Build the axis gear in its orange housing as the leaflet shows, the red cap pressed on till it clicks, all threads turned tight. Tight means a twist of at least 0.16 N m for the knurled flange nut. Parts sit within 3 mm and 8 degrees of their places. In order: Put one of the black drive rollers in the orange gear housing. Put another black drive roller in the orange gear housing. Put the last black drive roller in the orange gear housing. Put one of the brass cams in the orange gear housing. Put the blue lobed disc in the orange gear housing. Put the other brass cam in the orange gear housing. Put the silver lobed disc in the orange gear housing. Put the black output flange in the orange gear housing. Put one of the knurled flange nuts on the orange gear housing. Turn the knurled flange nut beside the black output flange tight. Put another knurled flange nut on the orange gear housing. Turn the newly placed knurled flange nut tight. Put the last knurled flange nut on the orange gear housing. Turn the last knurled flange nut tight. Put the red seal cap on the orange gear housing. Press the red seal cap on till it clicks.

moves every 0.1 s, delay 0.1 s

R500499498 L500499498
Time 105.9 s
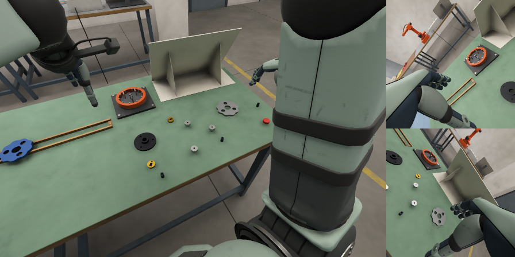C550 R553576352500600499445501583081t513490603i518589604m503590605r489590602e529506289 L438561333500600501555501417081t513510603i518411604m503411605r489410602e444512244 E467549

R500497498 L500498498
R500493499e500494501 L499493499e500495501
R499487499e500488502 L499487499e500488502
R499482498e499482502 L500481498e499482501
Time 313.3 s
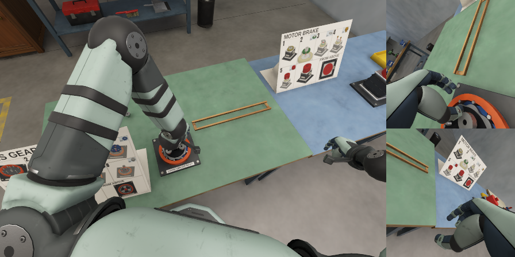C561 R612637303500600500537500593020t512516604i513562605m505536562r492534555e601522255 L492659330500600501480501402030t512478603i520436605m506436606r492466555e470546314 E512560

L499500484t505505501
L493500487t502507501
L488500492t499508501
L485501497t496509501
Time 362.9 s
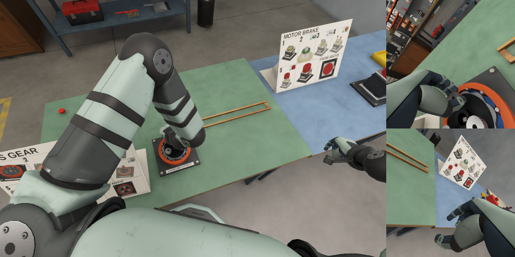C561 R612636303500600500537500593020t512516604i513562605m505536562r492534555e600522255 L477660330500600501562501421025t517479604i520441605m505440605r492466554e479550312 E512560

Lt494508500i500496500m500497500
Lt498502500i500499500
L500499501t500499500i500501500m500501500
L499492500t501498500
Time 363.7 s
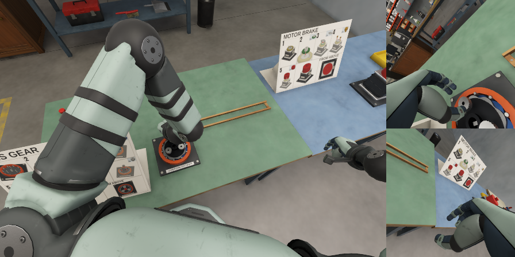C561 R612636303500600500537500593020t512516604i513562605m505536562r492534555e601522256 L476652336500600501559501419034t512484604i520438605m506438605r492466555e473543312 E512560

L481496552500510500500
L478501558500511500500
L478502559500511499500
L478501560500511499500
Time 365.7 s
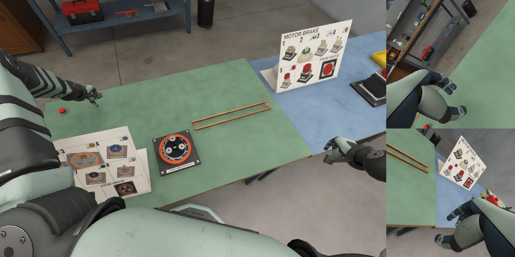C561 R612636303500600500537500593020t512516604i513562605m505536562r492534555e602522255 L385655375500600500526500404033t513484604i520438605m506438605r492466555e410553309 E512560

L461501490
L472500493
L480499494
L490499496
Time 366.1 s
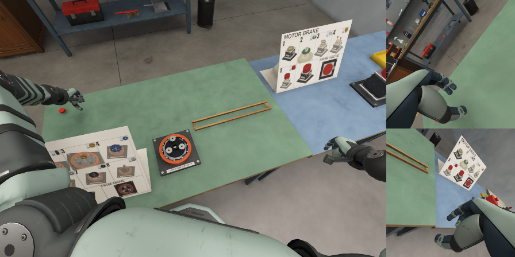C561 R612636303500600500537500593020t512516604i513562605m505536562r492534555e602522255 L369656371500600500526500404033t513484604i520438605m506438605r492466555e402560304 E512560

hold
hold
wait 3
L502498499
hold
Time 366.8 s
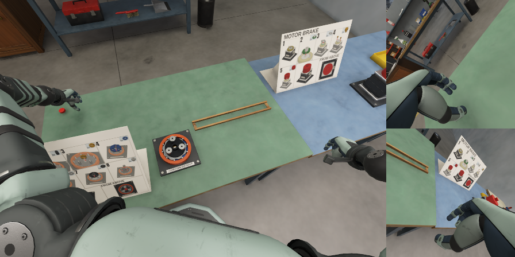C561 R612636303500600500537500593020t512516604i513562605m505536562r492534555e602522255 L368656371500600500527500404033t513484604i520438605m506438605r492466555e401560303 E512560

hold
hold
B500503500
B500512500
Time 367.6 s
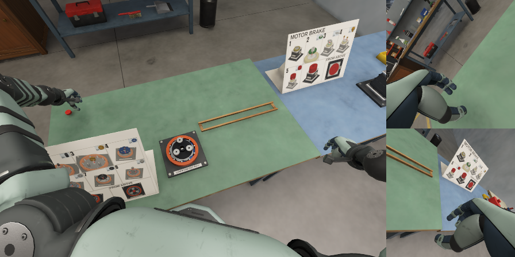C561 R611637303500600500537500593020t512516604i513562605m505536562r492534555e600522256 L368655371500600500527500404033t513484604i520438605m506438605r492466555e399560304 E512560

B500550500
B499544500
B499534500
B500520500
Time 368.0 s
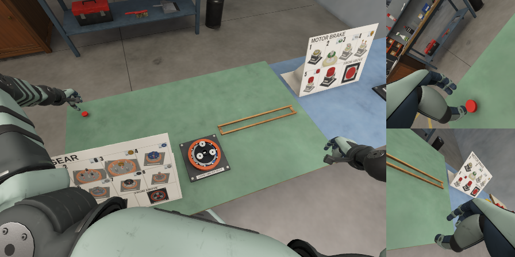C561 R613636303500600500537500593020t512516604i513562605m505536562r492534555e603522255 L370656371501600500527500404033t513484604i520438605m506438605r492466555e403559303 E512560

hold
hold
hold
hold
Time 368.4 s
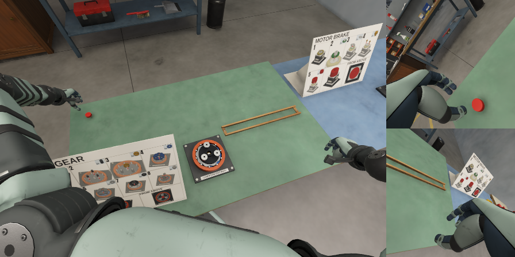C561 R613637303500600500537500593020t512516604i513562605m505536562r492534555e601522255 L369655371500600500526500404033t513484604i520438605m506438605r492466555e401559304 E512560

hold
hold
hold
hold
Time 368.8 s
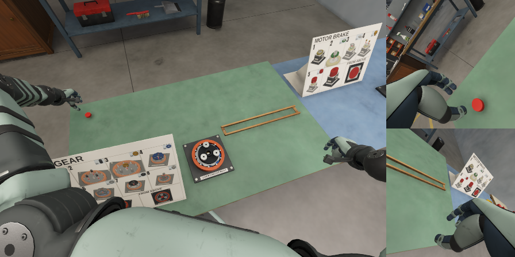C561 R613636303500600500537500593020t512516604i513562605m505536562r492534555e602522255 L369656371500600500527500404033t513484604i520438605m506438605r492466555e402560303 E512560

hold
Li500499500
Lt500505501i499493501m499508496
Lt500515501i497483501m499521483
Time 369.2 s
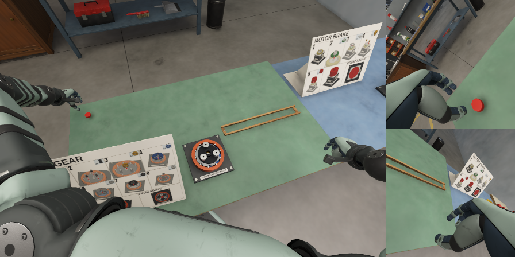C561 R612636303500600500537500593020t512516604i513562605m505536562r492534555e601522255 L369656371500600500527500404034t512485604i520436605m505439604r492466555e401560303 E512560

Lt500522500i495480500m499523469
Lt500522498i495481498m500517465
Li497488498m500507477
Li497494498m501502487
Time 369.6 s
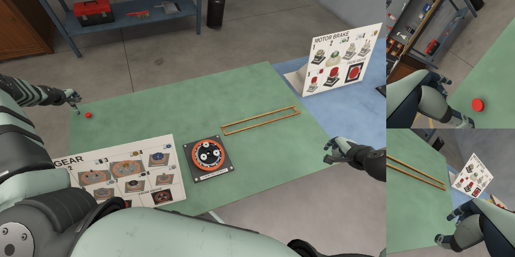C561 R612636303500600500537500593020t512516604i513562605m505536562r492534555e602522255 L369656371500600500527500404055t512506604i515414605m504463571r492466555e401560303 E512560

hold
hold
Lm500500498
hold
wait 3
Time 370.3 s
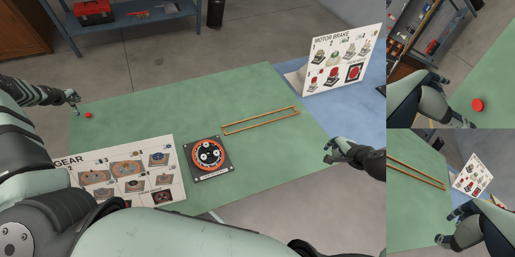C561 R612636303500600500537500593020t512516604i513562605m505536562r492534555e602522255 L369656371500600500527500404060t512510603i513412604m505464562r492466555e401560303 E512560

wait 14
L500500499t500497501i500501500
L501506498t500492501i500504501
L501512498t500489501i500507501
L501516498t500488500i500507500
L501515498t500489500i500507499
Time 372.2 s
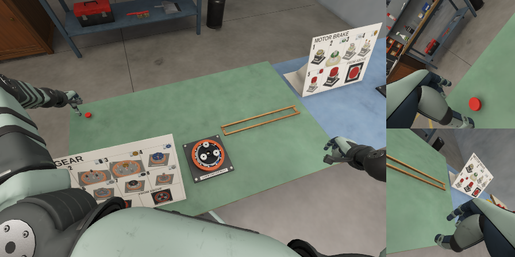C561 R612636303500600500537500593020t512516604i513562605m505536562r492534555e602522255 L369660371500600500527500404045t513500605i513421607m505464562r492466555e401564304 E512560

L501509498t500489500
Lt500493500i500506499
Lt500495500
Lt500496500i500505500
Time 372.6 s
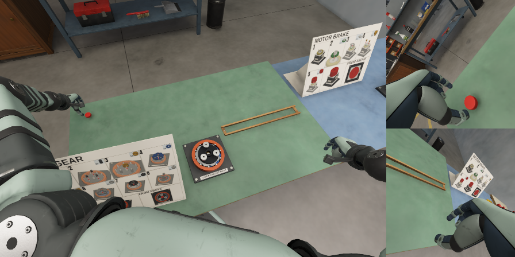C561 R612636303500600500537500593020t512516604i513562605m505536562r492534555e602522255 L369663371500600500527500404031t512490604i513429605m505464562r492466555e402566304 E512560

Li500505500
Lt500499500i500502500
Lt501492499i501509499m500500499r500500499
L501500499t500501500i500501500m500499500r500500501
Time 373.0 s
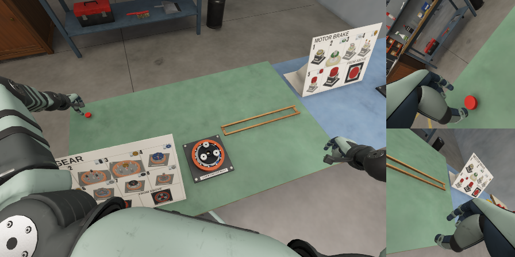C561 R612636303500600500537500593020t512516604i513562605m505536562r492534555e602522255 L369663371500600500527500404025t512487604i513434605m505464562r492466555e402566304 E512560

L502507499t500493499i500508499m500500499r499500500
L502515498t500503500i499498500m500500501r500500501
L502518498
L501517499
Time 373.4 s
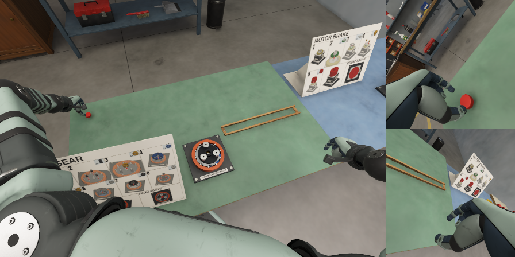C561 R612636303500600500537500593020t512516604i513562605m505536562r492534555e602522255 L369668371500600500527500404022t513485604i513436605m505464562r492466555e402571305 E512560

L501514499
L501511498
L501506499
hold
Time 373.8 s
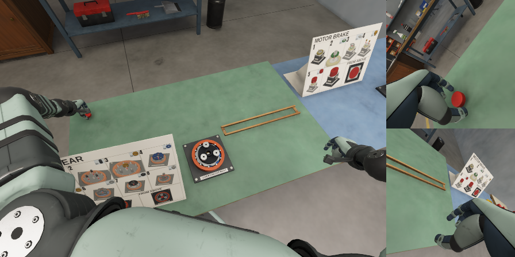C561 R612636303500600500537500593020t512516604i513562605m505536562r492534555e602522255 L369673371500600500527500404025t513487604i513435605m505464562r492466556e403575305 E512560

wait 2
Lt500497500i500503500
Lt500495500i500504500
hold
Lt500496500i500504500
Lt500497500i500504500
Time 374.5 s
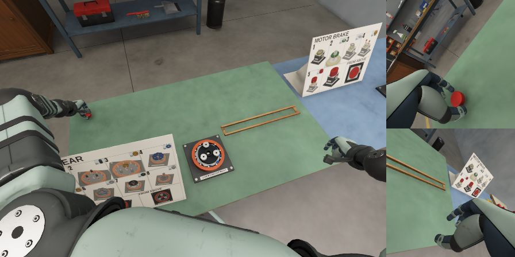C561 R612636303500600500537500593020t512516604i513562605m505536562r492534555e602522255 L369673371500600500527500404019t513483604i513438605m505464562r492466556e403576305 E512560

Lt500497500i500504500
Lt500497500i500504500
Lt500497500i500504500
Lt500497500i500504500
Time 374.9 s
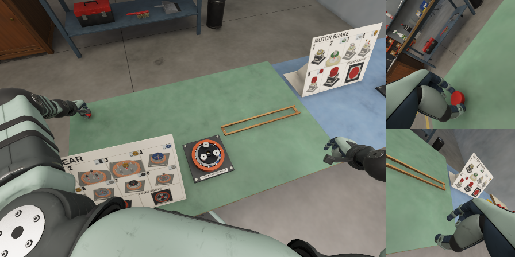C561 R612636303500600500537500593020t512516604i513562605m505536562r492534555e602522255 L369673371500600501527500404014t513479604i513443605m505464562r492466556e403576305 E512560

Lt500499500i500501500
Lt500495499i501505499m500500498r500500498
Lt500492498i501507498m500500497
L501494499r500500497
L501487499t501492498i501508498m500500497
L505478500m500500497r500500498
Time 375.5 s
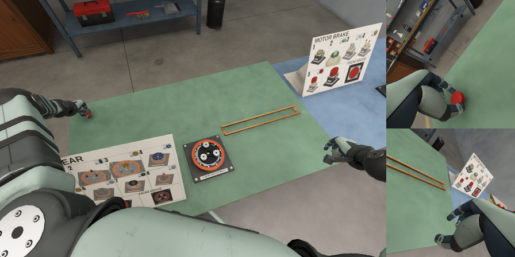C561 R612636303500600500537500593020t512516604i513562605m505536562r492534555e602522255 L370673371500600500527500404012t513478604i513444605m505464560r492466554e403575305 E512560

L514472502r500500498
L528473506m500500497r500500498
L544482509
L553491511m500500497r500500498
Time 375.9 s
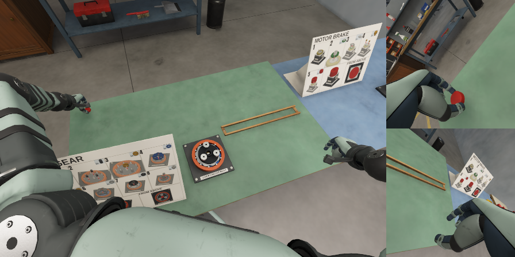C561 R613636303500600500537500593020t512516604i513562605m505536562r492534555e602522255 L378662373500600501527501404012t513478604i513444605m505463556r492466551e406561308 E512560

L556495512
L556495512
L556495512m500499499r500499498
L555495511
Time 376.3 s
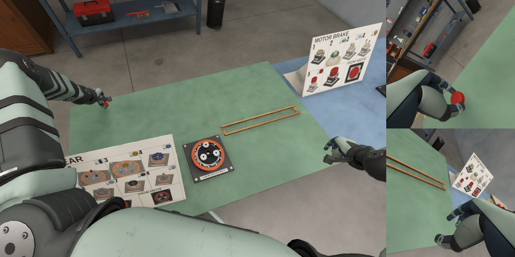C561 R612636303500600500537500593020t512516604i513562605m505536562r492534555e601522255 L398661377500600501527500404012t513478604i513444605m505464554r492466549e415556312 E512560

L555495511
L556495512
L556496512m500499499r499499499
L557495512
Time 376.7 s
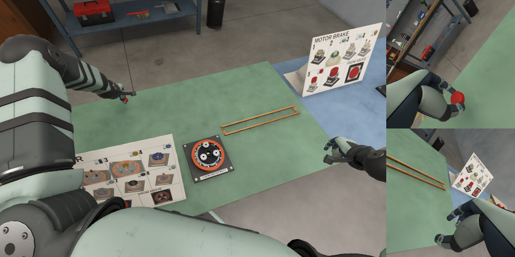C561 R612636303500600500537500593020t512516604i513562605m505536562r492534555e601522255 L421659383500600501527501404012t513478604i513444605m505463553r492465548e428554317 E512560

L556495512
L555495511
L555495512
L555495512
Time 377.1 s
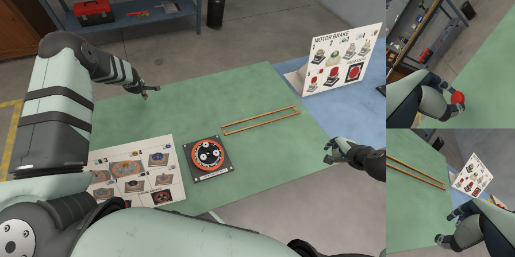C561 R612636303500600500537500593020t512516604i513562605m505536562r492534555e601522255 L447657389500600501527500404013t513478604i513444605m505462552r491464547e446555320 E512560

L555496512
L556495512
L556495512
R499499499 L555495512
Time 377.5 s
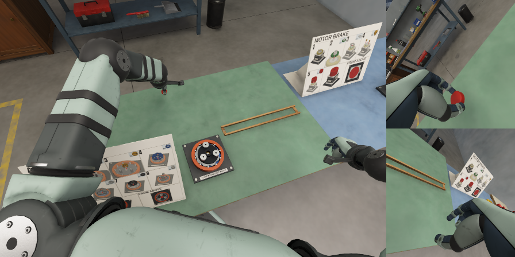C561 R612636303500600500537500593020t512516604i513562605m505536562r492534555e601522255 L470655395500600500527500404013t513478604i513444605m505462552r491464547e462561320 E512560

L555495512
L554495506500502500500
L553495496500503500500
L547494482501504500500
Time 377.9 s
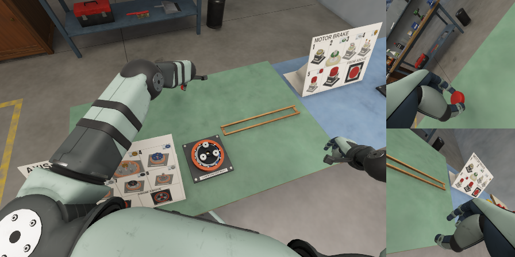C561 R612636303500600500537500593020t512516604i513562605m505536562r492534555e601522255 L493653399500600500525500403013t513478604i513444605m505462552r491464547e477571316 E512560

L534494465501506500500e507479496
L520493453501508500500
L511494445500509500500
L506495442500509500500
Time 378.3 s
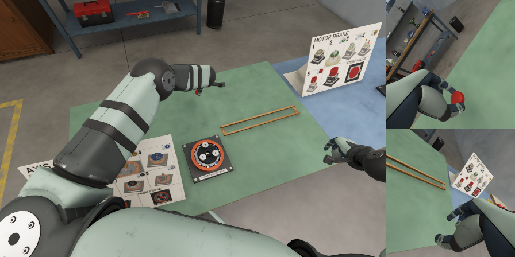C561 R612637303500600500537500593020t512516604i513562605m505536562r492534555e600522255 L506652387500600501518501402013t513478604i513444605m505462552r491464547e478562315 E512560

L506495442499509500500
L505496442499509500500
L505496441499509500500
L505497441499509500500
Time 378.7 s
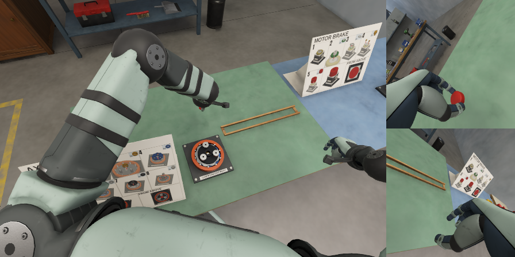C561 R612637303500600500537500593020t512516604i513562605m505536562r492534555e601522255 L510650364500600501505501400013t513478604i513444605m505462552r491464547e477548313 E512560

L505497442500508500500
L505498443500508500500
L505499443499509500500e508499495
L505500445499509500500e504506500
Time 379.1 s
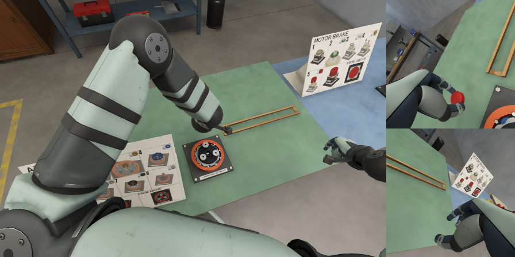C561 R612637303500600500537500593020t512516604i513562605m505536562r492534555e601522256 L513649337500600501490501400013t513478604i513444605m505462552r491464547e481541308 E512560

L504502452500507500500e507514502
L504505462500505500500e507518504
L503510475500504500500e505520506
L501511487
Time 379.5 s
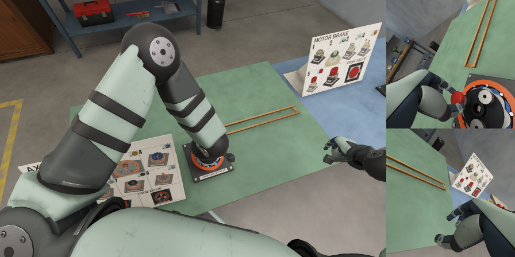C561 R612636303500600500537500593020t512516604i513562605m505536562r492534555e601522256 L515650319500600501481501402013t513478604i513444605m505462552r491464547e484548309 E512560

L499506495
hold
L499500499499500500500
hold
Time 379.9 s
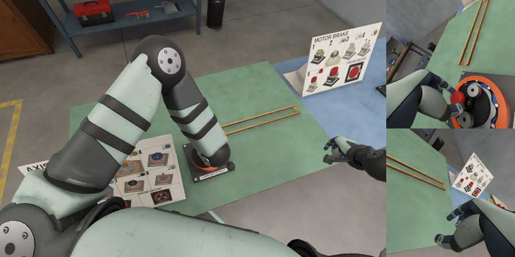C561 R612637303500600500537500593020t512516604i513562605m505536562r492534555e600522255 L515653316500600501480501402013t513478604i513444605m505462552r491464547e485550309 E512560

hold
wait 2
L498499499
L497499500
hold
